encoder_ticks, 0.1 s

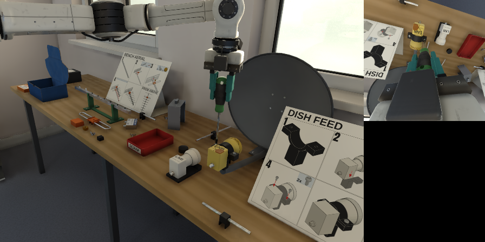R joints 14 88 78 49 -81 -98 101, 806 -429 299, 0 0 -100, -28 96 0, 33. Torso joints 391. Base. Camera 169 -772 526, 74 55 -39, 61 -79 2
2209,3050,2941,2608,1126,938,3198,33,391,0,0,2048

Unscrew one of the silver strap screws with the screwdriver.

2204,3062,2977,2612,1091,961,3399,0,388,0,0,2048
